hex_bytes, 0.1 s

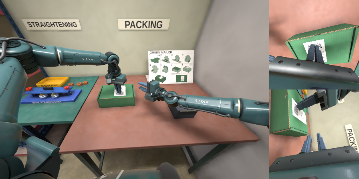R 38 306 465, -64 13 76, -7 -99 12, 20. L -100 345 460, 6 100 7, -93 3 36, 5. Base. Camera 453, 0 59 81, 100 0 0

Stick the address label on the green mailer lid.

7E07FF7F88008008007E683A88B79C800800800A2E800800800
